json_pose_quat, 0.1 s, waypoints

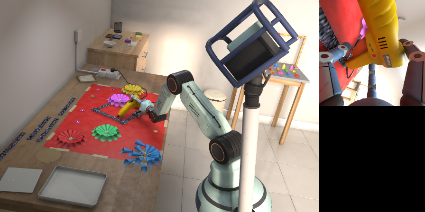R 430 -617 830, 55 -82 -17, -12 -28 95, 87, tips 0 -62 146, 65 35 147, -16 10 145. Base. Camera 218 1137 1722, 4 -89 -45, -99 -11 13
{"arm": {"position": [0.430, -0.617, 0.830], "rotation": [0.586, 0.755, 0.129, 0.265], "gripper": 0.087, "thumb": [0.000, -0.062, 0.146], "index": [0.065, 0.035, 0.147], "middle": [-0.016, 0.010, 0.145]}, "base": [0.000, 0.000, 0.000]}

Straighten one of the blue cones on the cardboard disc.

{"arm": {"position": [0.431, -0.618, 0.831], "rotation": [0.587, 0.753, 0.134, 0.267], "gripper": 0.088, "thumb": [0.000, -0.059, 0.147], "index": [0.067, 0.037, 0.147], "middle": [-0.018, 0.012, 0.145]}}
